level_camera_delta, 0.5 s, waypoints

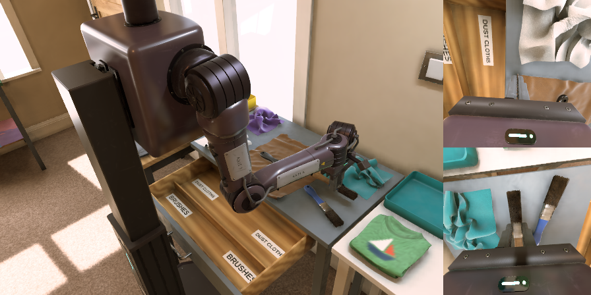R 302 759 775, 4 100 4, -79 6 -61, 21. L -54 792 988, 8 99 6, 79 -10 61, 2. Base. Camera 1613, -6 59 80, 100 10 0

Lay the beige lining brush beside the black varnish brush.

R356491605502500497497 L500500500500500500501 B500500500
